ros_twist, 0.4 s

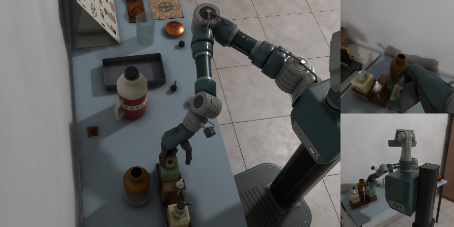R 500 -112 176, 11 42 -90, 97 -25 1, 44, tips 15 6 125, 15 85 125, 6 44 74, -10 40 66, -21 39 59. Base. Camera 805 332 1357, -27 -45 -85, -90 43 6

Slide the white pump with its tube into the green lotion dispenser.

twist: {linear: {x: -0.005, y: 0.056, z: 0.012}, angular: {x: 0.72, y: -0.17, z: 0.01}}
gripper: {position: 0.024}
thumb: {thumb_x: 0.000, thumb_y: 0.021, thumb_z: 0.000}
index: {index_x: 0.000, index_y: -0.017, index_z: 0.000}
middle: {middle_x: 0.000, middle_y: 0.000, middle_z: 0.000}
ring: {ring_x: 0.000, ring_y: 0.000, ring_z: 0.000}
little: {little_x: 0.000, little_y: 0.000, little_z: 0.000}
cmd_vel: {linear: {x: 0.000, y: 0.000}, angular: {z: 0.000}}
